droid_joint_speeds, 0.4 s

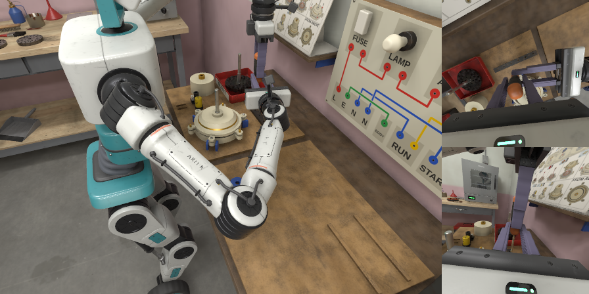R joints 47 54 -59 113 -41 24 -72, 474 -12 199, 28 96 -6, 96 -28 1, 27. L joints 118 6 -102 72 119 -91 47, 476 -8 222, 0 0 -100, -28 -96 0, 40. Torso joints 361. Base. Camera 68 -761 649, 25 70 -67, 94 -35 -2

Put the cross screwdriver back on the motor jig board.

[0.00, 0.00, 0.00, 0.00, 0.00, 0.00, 0.00, 1.00, 0.01, 0.00, 0.01, -0.02, 0.01, -0.02, -0.01, 0.57, 0.000, 0.000, 0.000, 0.000]
